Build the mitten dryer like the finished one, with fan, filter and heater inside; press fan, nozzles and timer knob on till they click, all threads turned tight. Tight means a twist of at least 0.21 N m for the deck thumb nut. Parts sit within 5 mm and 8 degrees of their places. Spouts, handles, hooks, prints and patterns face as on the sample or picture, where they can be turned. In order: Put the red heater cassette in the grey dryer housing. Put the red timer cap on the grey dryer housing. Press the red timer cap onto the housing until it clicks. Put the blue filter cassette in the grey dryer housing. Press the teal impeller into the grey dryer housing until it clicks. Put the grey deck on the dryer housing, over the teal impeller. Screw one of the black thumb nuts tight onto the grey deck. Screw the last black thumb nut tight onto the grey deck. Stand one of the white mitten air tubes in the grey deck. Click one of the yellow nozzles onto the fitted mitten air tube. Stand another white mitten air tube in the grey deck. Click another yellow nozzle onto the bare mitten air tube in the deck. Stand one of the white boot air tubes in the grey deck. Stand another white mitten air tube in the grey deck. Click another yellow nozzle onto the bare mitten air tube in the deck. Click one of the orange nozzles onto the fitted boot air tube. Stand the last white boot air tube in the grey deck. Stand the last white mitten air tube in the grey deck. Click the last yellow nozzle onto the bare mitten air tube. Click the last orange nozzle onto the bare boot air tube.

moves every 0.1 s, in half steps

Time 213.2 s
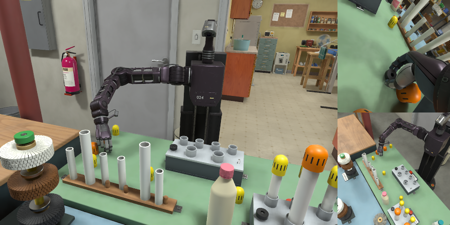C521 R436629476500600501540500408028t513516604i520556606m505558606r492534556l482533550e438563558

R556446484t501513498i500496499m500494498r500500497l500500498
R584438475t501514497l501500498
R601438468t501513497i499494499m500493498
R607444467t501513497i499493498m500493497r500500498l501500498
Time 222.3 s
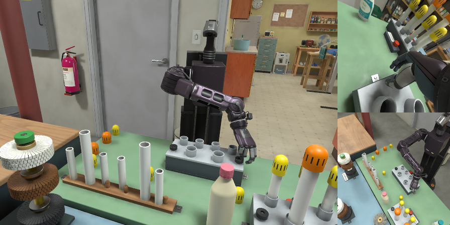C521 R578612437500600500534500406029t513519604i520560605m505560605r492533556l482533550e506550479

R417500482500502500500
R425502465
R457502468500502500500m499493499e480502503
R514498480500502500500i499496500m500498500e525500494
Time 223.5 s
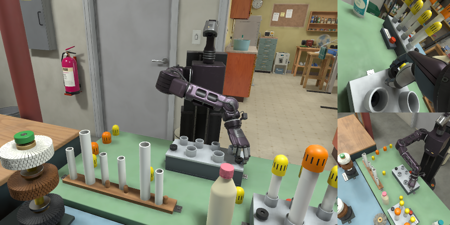C521 R571611436500600500531500405035t513519605i521565606m506566606r492533556l482533550e501550479

R457500468m499493499
R514500480500502500500i499496499m500498500
R561498497
R585500520500502502500
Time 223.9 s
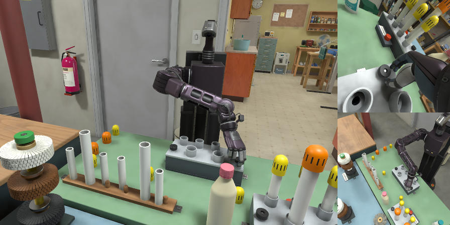C521 R570612431500600500530500405029t512518605i520559605m505560605r492533556l482533550e502550479

R579500536i500501500
R540500537
R490500527498502500500
R439498505e446490507
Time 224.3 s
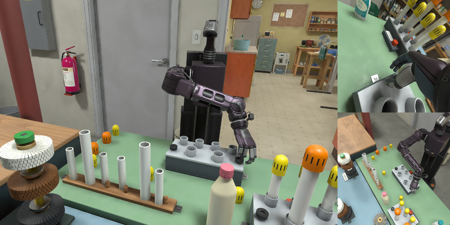C521 R578612437499600500529500404029t513518605i520560605m505560605r492533556l482533550e507550478

R416498484e431492511
R421500466e445496510
R446502464500504502500m498491498e474504504
R507500480i499495499m500498499e523506494
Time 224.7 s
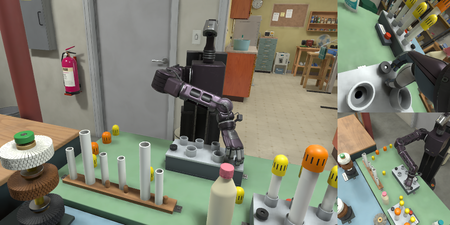C521 R565612432500600500529500404030t513519605i520561605m505560605r492533556l482533550e498550480

R561500497500502500500e555502490
R589498519500502500500i500499500
R581498533
R545498538t512505500i500501500
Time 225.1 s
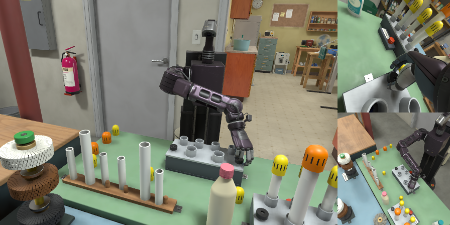C521 R577612434500600500528500404033t508515605i520560605m505560605r492533556l482533550e509550478

R497500530500502500500
R464498513t501501500
R461498502
R463500493
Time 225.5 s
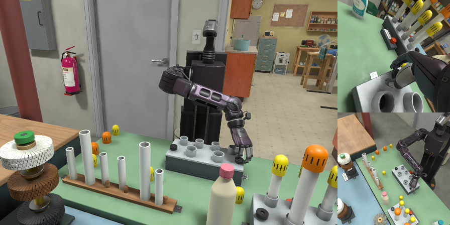C521 R576611438501600500528500404031t513519604i520560605m508564606r492533556l482533550e505550479

R456500488
R447500486m497494499
R450500488m497489499e469492508
R456500480500504500500i497494500m497489498
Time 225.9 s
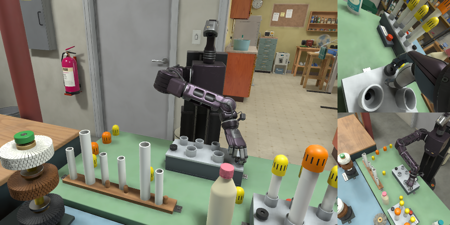C521 R568612435500600500527500404033t513518605i522567605m506561605r492533556l482533550e499549480

R477500475i498491500m499497500
R522498480i499497500m500502500
R564500494500502502500
R586500515i500501500
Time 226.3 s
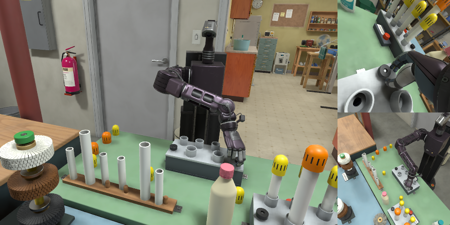C521 R570612431500600500526500403029t511518605i519559605m505559605r492533556l482533550e503550479

R582500531498502500500
R559498528t510506500
Re520492499
Rt501501500
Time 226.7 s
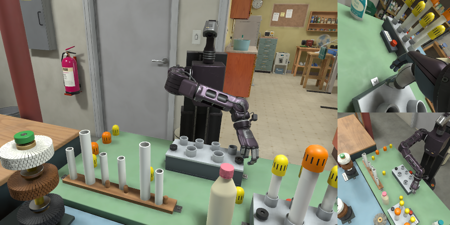C521 R581612435500600500525500403029t513518604i520560605m505560605r492533556l482533550e512550478

R499498502
Rt499500500
hold
R500500500t499495500i500506500m500506500
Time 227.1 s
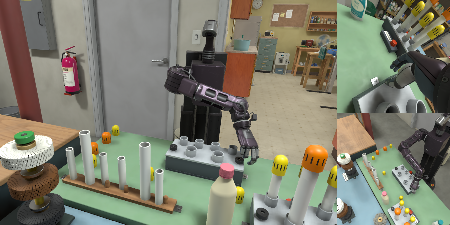C521 R581612436500600500525500403029t513519604i520560605m505560605r492533556l482533550e512550478

R485498500
R468496498t500495500
R458494496
R460494496500496500500
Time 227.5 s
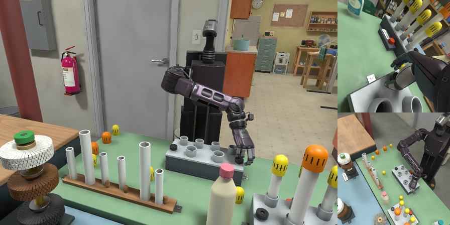C521 R576611435500600500525500403040t512514604i520566605m505566605r492533556l482533550e507549479

R475496498500474500500
R490496501500452500500
R500498502500458500500
R502498501
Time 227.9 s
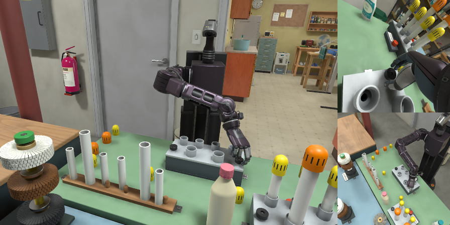C521 R572611434500600500546500411040t512513604i520566605m505566605r492533556l482533550e500550480

hold
hold
hold
R500498502t500506500i500495500m500495500
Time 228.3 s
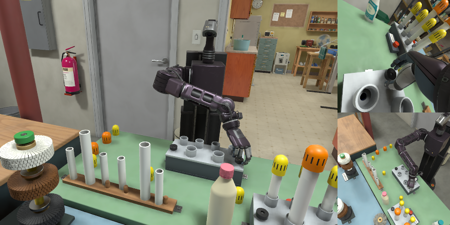C521 R572611434500600500548500412040t512513604i520566605m505566605r492533556l482533550e500550480

hold
Ri500495500m500495500
R502500501t500504500i500495500m500495500
Rt500504500i500495500m500495500
R502498501500502500500t500499500i500499500m500495500
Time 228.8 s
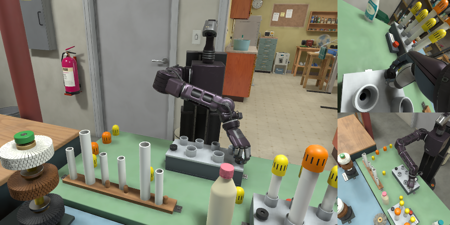C521 R572610434500600500548500412028t512519605i520559606m505559606r492533556l482533550e500550480

R502498501500516500500t501508498i500496499m500497499r500500499
R501500504500530500500t503525492i499488497m500489496r500500498l500500499e518492498
R501500504500538500500t505539482i498480493m499483492r500500497l501500498
R503500503500540500500t507541479i497478492m499480490
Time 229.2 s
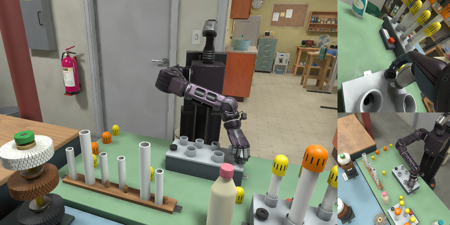C521 R572611434500600500530500405024t509522604i521557605m505558605r492533554l482533548e502549479

R502500501500542502500t509541478i497477491m499478489r500500497l501501498
R500500502500540502500m499477489l501500498
R500500502500532500500t513541478r500500498l500500498
R503498503500522500500t514541478m494477489r500500498l500500498
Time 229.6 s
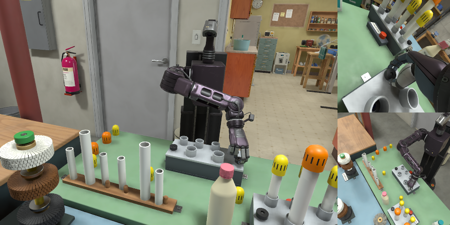C521 R572611434500600500506500400021t505523603i525554605m507558605r492533551l482533546e507549479

R503498503500516500500t516541477i492481492r500500498l500500498
R502498501500514502500
R500498502500514500500t518541477i493480491r500501498l500501498
R500498502500514500500e513492501
